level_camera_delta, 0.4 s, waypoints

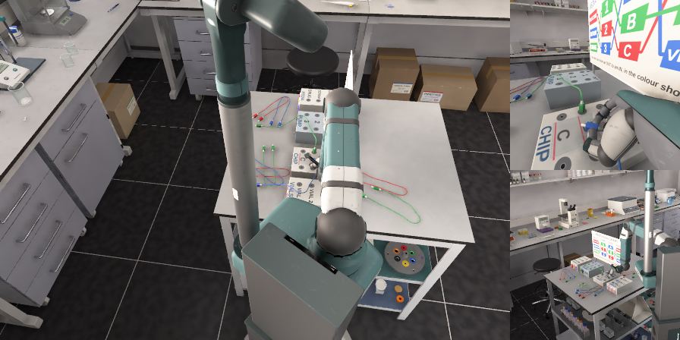R 198 1126 996, -44 75 50, 75 -1 66, 1, tips 18 34 107, 18 57 108, 7 43 65. Base. Camera 1173, -4 76 65, 100 5 0

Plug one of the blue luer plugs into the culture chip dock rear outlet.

R502476499499485479499t502517490i504483489m500501498 B500500500
